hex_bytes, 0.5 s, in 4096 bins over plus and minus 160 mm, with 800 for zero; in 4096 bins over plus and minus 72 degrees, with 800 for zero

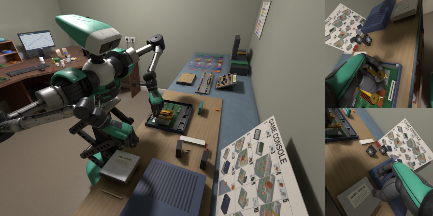R -154 481 458, 0 100 0, 100 0 8, 32, tips 15 23 125, 23 71 126, 6 70 126, -10 40 66, -22 39 60. L -55 564 795, -1 100 0, -38 -1 93, 31, tips 15 -24 124, 24 -70 126, 7 -70 125, -10 -40 66, -21 -39 59. Base. Camera 644, -1 55 83, 100 1 0

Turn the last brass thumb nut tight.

800800800800800800AB780080080080080080080080080080080080080080080080B7EC7FB8008091C0AB9800800800800800800800800800800800800800800800800800800
